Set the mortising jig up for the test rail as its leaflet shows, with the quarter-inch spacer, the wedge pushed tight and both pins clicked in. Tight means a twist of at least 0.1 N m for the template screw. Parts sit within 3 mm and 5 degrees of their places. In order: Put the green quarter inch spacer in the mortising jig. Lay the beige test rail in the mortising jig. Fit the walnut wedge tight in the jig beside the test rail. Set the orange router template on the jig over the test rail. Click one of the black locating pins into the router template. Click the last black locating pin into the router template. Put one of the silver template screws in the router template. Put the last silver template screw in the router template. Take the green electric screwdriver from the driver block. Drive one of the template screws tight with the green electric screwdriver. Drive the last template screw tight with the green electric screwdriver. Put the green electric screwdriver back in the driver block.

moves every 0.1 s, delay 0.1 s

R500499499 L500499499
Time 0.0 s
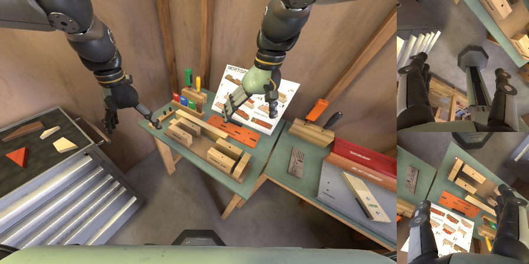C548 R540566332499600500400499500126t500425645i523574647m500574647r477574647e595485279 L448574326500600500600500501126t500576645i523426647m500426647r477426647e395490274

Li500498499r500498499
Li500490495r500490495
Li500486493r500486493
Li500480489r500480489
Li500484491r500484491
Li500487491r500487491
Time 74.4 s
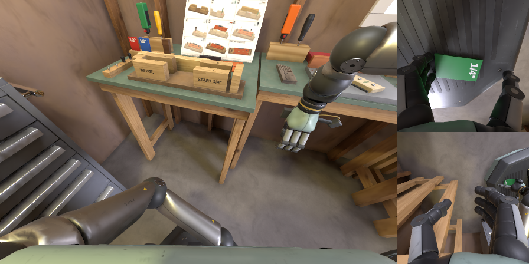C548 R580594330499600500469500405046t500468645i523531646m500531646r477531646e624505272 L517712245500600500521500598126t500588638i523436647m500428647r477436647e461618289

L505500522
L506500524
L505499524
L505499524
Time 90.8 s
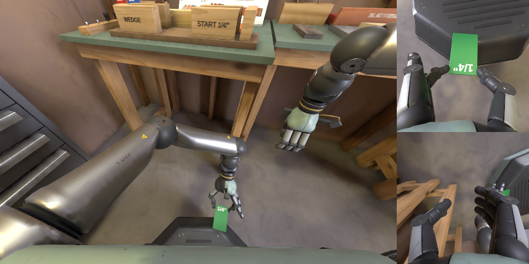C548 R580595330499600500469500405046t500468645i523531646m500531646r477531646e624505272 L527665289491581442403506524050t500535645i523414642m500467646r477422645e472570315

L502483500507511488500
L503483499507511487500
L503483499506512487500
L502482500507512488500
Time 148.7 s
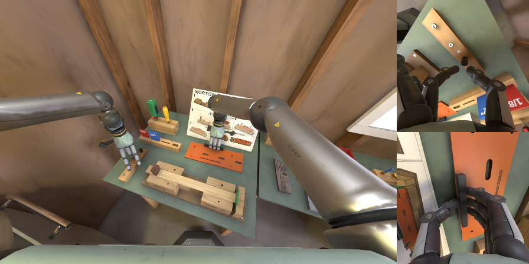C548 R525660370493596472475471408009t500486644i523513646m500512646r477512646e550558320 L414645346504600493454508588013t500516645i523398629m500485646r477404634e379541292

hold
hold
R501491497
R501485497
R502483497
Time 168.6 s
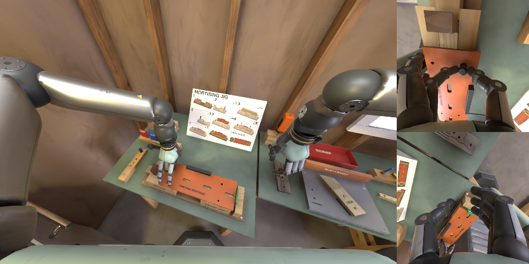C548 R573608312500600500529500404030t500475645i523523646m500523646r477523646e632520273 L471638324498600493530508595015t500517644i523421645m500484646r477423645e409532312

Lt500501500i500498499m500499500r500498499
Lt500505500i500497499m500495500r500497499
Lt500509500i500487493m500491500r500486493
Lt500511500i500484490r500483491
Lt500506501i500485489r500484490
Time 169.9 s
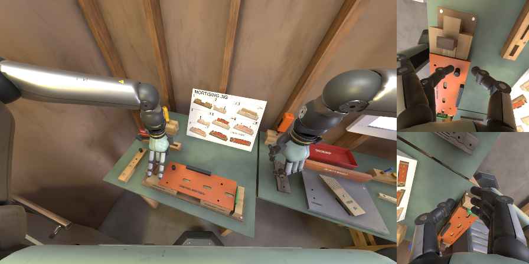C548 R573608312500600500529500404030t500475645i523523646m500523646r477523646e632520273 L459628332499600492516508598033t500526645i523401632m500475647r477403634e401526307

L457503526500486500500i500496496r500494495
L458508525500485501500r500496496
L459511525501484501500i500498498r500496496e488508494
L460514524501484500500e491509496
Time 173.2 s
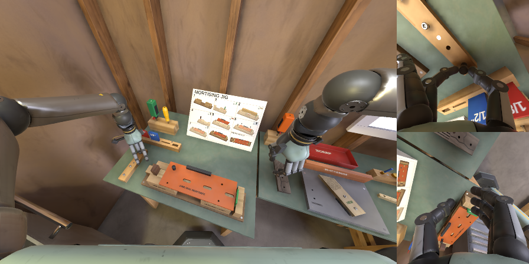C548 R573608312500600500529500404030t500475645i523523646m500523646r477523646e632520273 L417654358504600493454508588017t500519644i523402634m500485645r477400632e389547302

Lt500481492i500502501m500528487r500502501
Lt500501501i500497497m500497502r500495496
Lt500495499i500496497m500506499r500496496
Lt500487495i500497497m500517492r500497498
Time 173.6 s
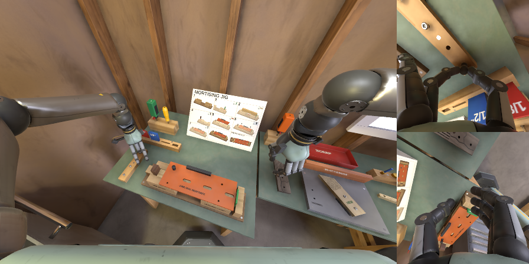C548 R573608312500600500529500404030t500475645i523523646m500523646r477523646e632520273 L417654358504600493454508588012t500518644i523405636m500488644r477405635e389547302

Lt500481492i500502501m500527485r500503502
Li500506505r500505504
Lt500481492i500506505m500527486r500506505
Li500507505r500507505
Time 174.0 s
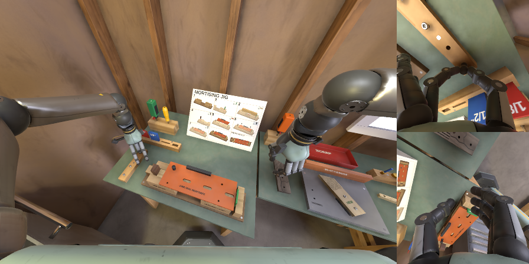C548 R573608312500600500529500404030t500475645i523523646m500523646r477523646e632520273 L417654358504600493454508588011t500517644i523404635m500488645r477405635e389547302

Lr500505503
Lr500504502
L500498499i500505503r500504502
L500492499i500506503r500506503
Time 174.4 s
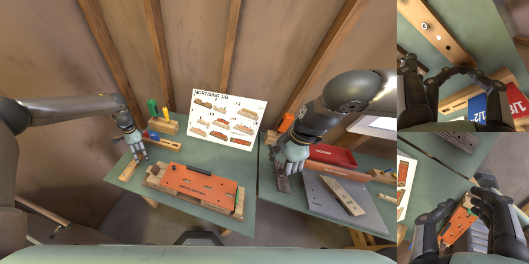C548 R573608312500600500529500404030t500475645i523523646m500523646r477523646e632520273 L417654358504600493454508588011t500516644i523411640m500488645r477412640e389547302

L500485499r500507504
L501481498
L503480497500501500500i500504502r500505502
L511476494500504500500i500505502
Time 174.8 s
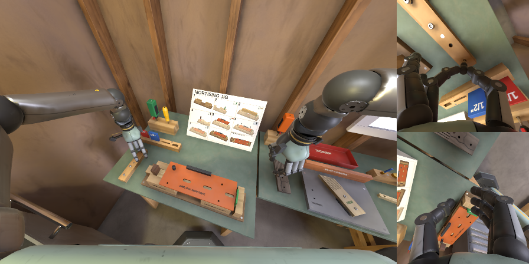C548 R573608312500600500529500404030t500475645i523523646m500523646r477523646e632520273 L417648358504600493454508589011t500516644i523417643m500488645r477419644e388544301

L520471490500506500500
L529470485500507500500r500502501
L536471481500508500500
L540473478500509500500
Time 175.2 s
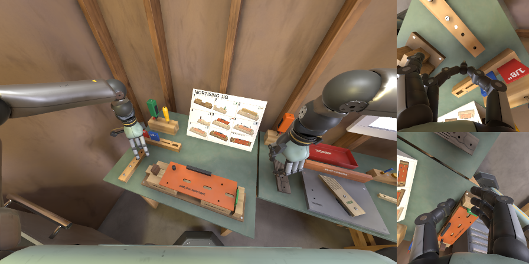C548 R573608312500600500529500404030t500475645i523523646m500523646r477523646e632520273 L425637354503600493461507592011t500516644i523422645m500488645r477421645e388538300

L540478478499509500500e515479506
L543481477499509500500e520476508
L543482476499509500500e520482509
L543486475499509500500e520489510
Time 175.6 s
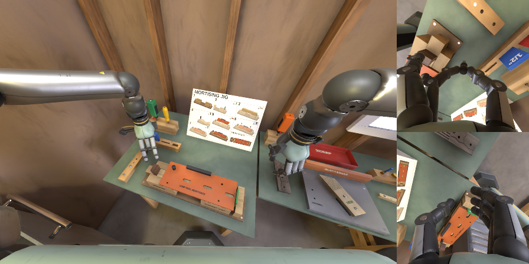C548 R573608312500600500529500404030t500475645i523523646m500523646r477523646e632520273 L443627345502600493474507596011t500516644i523422645m500488645r477423645e393529302

L544488475500509499500
L544490475500509499500
L544491475500509500500
L544494475499509500500e532492513
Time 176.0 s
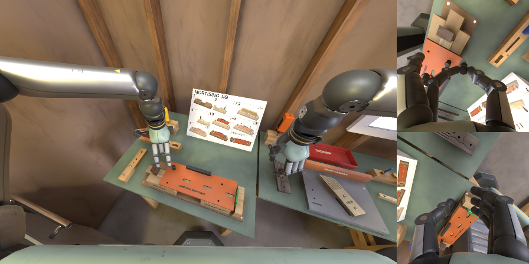C548 R573608312500600500529500404030t500475645i523523646m500523646r477523646e632520273 L465621334501600493489507599011t500516644i523422645m500488645r477423645e401525306

L544496475499509499500e536485510
L545497475500508499500e539486509
L544498475500508500500e539494510
L544501475499509499500e540500510
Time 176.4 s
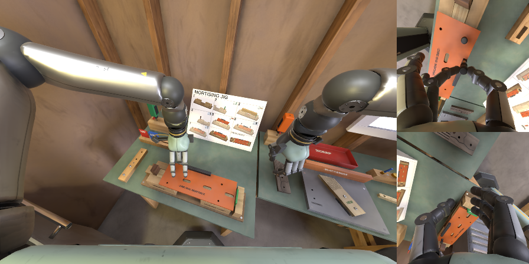C548 R573608312500600500529500404030t500475645i523523646m500523646r477523646e632520273 L485620324499600493502507600011t500516644i523422645m500488645r477423645e417520311

L544503477499509499500
L544505477500509500500
L544508477500509500500
L544510478500509499500
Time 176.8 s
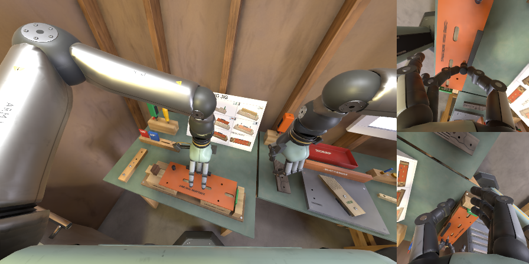C548 R573608312500600500529500404030t500475645i523523646m500523646r477523646e632520273 L504622314498600492516508598011t500516644i523422645m500488645r477423645e435520315

L543512480500508499500
L536512484500507499500
L527512488500506499500
L515510494501504499500
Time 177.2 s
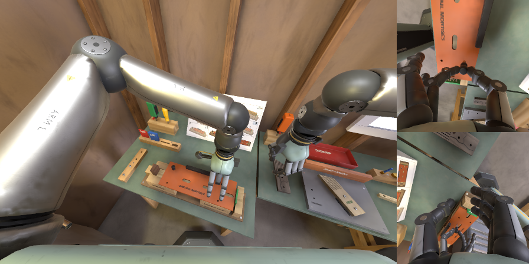C548 R572608312500600500529500404030t500475645i523523646m500523646r477523646e631520273 L521627307498600492527508596011t500516644i523422645m500488645r477423645e454525316

L508508496
L502504498500501500500
hold
hold
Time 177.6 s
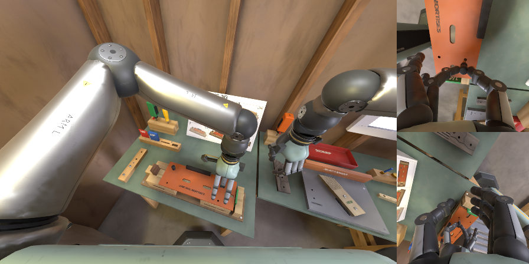C548 R572608312500600500529500404030t500475645i523523646m500523646r477523646e631520273 L525631306497600492530508595011t500516644i523422645m500488645r477423645e460527316

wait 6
L500502499501500500500
L500505500502500500500
L499504499
L499503499
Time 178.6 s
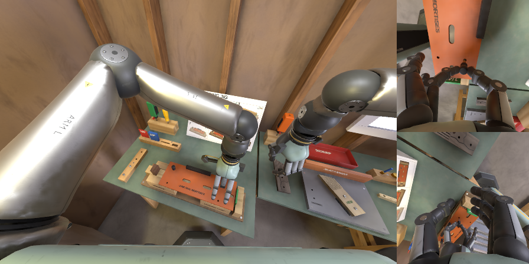C548 R572608312500600500529500404030t500475645i523523646m500523646r477523646e631520273 L525631306497600493530507595011t500516644i523422645m500488645r477423645e461528316

L499506499e504501499
L499509499
L499506499501500499500
hold
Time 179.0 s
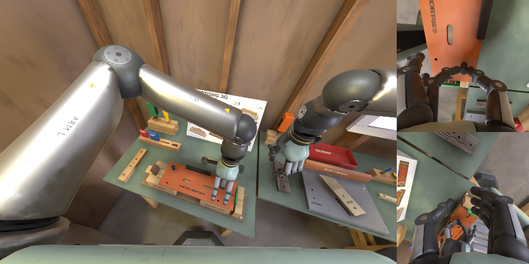C548 R572608312500600500529500404030t500475645i523523646m500523646r477523646e631520273 L526634307497600494530507595011t500516644i523422645m500488645r477423645e462528316

hold
L499504499
L499508499
L499509499t500483493m500528485
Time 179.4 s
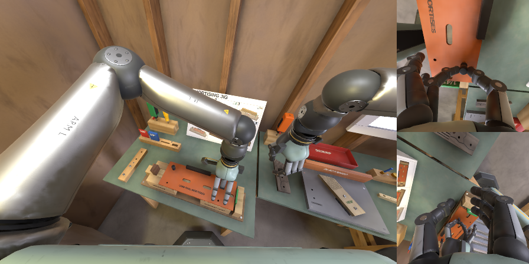C548 R572608313500600500529500404030t500475645i523523646m500523646r477523646e631520273 L526635307498600495530506595011t500516644i523422645m500488645r477423645e462529316

L499508499
L498509499
L498510499
L499508499
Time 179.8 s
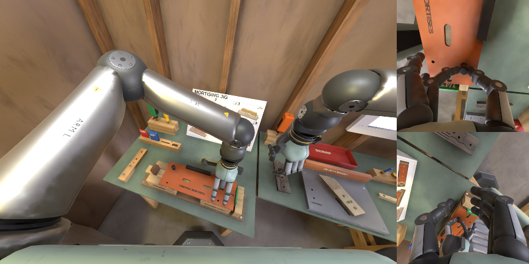C548 R572608313500600500529500404030t500475645i523523646m500523646r477523646e632520274 L526637307498600495530506595011t500516644i523422645m500488645r477423645e462531317

L499507498
L499508498t500482492m500527486
hold
hold
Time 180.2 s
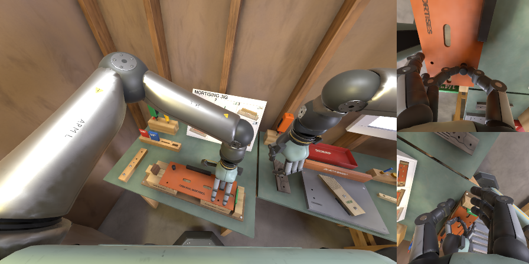C548 R573608313500600500529500404030t500475645i523523646m500523646r477523646e632520274 L526639307498600495530505595011t500516643i523422645m500487644r477423645e463531317

L499507498
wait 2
L499503498t500491497m500515495
L499500498t500499500m500501500
L499500498t500501500m500499500
hold
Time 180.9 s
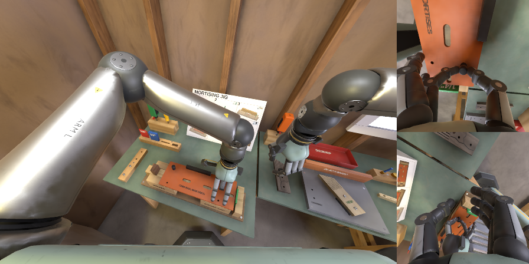C548 R573608313500600500529500404030t500475645i523523646m500523646r477523646e632520273 L526638307498600495530506595012t500516644i523422645m500487645r477423645e462531317

Lt500501499
Lm500500499
Lt500505500i500498499m500495500r500498499
Lt500508501i500488494m500491501r500487493
